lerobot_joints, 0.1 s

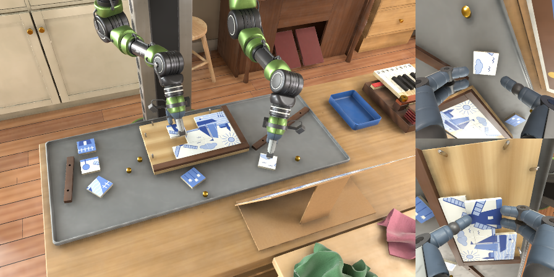R joints -21 -9 110 -15 -64 -157, 459 -108 829, 1 0 -100, -100 1 -1, 45, tips 0 -30 129, 12 32 131, -12 32 131. L joints -3 19 77 23 -63 143, 642 157 831, 0 0 -100, 82 -58 -1, 50, tips 0 34 131, 12 -33 132, -12 -33 132. Torso joints 657. Base. Camera 1275 -333 1704, -63 26 -73, 35 94 4
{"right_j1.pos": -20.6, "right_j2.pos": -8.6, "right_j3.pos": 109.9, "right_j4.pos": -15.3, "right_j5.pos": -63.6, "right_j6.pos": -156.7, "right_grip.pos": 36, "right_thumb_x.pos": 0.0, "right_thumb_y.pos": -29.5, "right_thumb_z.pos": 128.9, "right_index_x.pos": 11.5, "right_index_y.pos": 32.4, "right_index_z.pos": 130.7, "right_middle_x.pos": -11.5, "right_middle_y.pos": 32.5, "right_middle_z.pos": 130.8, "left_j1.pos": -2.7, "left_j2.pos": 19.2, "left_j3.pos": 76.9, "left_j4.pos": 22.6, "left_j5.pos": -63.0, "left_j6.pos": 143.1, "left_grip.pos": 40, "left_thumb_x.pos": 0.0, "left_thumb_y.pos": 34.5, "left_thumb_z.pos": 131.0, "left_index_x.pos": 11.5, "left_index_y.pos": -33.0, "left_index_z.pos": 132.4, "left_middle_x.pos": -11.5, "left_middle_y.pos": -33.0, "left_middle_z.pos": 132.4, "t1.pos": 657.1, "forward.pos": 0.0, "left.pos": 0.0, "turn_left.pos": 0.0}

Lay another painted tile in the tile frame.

{"right_j1.pos": -20.3, "right_j2.pos": -8.4, "right_j3.pos": 109.9, "right_j4.pos": -14.7, "right_j5.pos": -64.0, "right_j6.pos": -157.0, "right_grip.pos": 24, "right_thumb_x.pos": 0.0, "right_thumb_y.pos": -18.7, "right_thumb_z.pos": 124.1, "right_index_x.pos": 11.5, "right_index_y.pos": 24.7, "right_index_z.pos": 127.9, "right_middle_x.pos": -11.5, "right_middle_y.pos": 24.3, "right_middle_z.pos": 127.9, "left_j1.pos": -2.7, "left_j2.pos": 19.2, "left_j3.pos": 77.0, "left_j4.pos": 22.6, "left_j5.pos": -63.0, "left_j6.pos": 143.1, "left_grip.pos": 40, "left_thumb_x.pos": 0.0, "left_thumb_y.pos": 34.3, "left_thumb_z.pos": 131.0, "left_index_x.pos": 11.5, "left_index_y.pos": -33.1, "left_index_z.pos": 133.1, "left_middle_x.pos": -11.5, "left_middle_y.pos": -33.1, "left_middle_z.pos": 132.3, "t1.pos": 657.2, "forward.pos": -0.1, "left.pos": 0.1, "turn_left.pos": 0.0}
